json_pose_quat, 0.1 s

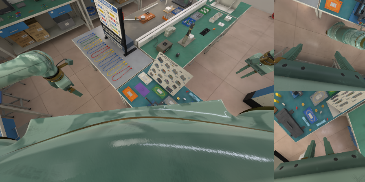R 328 -693 501, 1 1 -100, 95 30 1, 28. L 333 327 513, 0 -1 -100, -76 -65 1, 110. Base. Camera 72 -6 983, 40 -4 -92, -10 -99 0
{"right": {"position": [0.328, -0.693, 0.501], "rotation": [0.001, 0.591, 0.807, 0.005], "gripper": 0.028}, "left": {"position": [0.333, 0.327, 0.513], "rotation": [0.004, 0.908, -0.420, 0.001], "gripper": 0.110}, "base": [0.000, 0.000, 0.000]}

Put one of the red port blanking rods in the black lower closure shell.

{"right": {"position": [0.326, -0.693, 0.501], "rotation": [0.003, 0.591, 0.807, 0.006]}, "left": {"position": [0.332, 0.326, 0.514], "rotation": [0.003, 0.908, -0.420, 0.001]}, "base": [0.013, 0.005, 0.061]}
